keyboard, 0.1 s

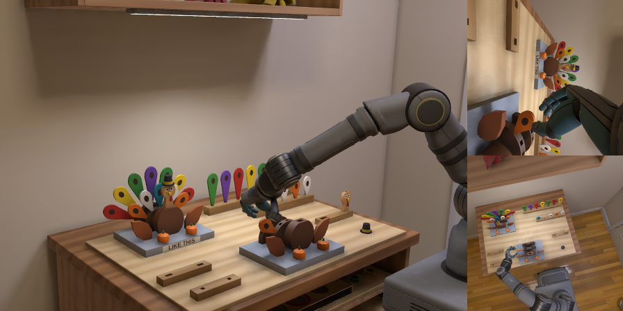R 74 448 1265, 33 75 58, -88 2 48, 23, tips 13 22 105, 18 57 105, 4 57 105. Base. Camera 1464, 0 23 97, 100 -2 0

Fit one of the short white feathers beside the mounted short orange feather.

> d7 r16 w19 k1 j2
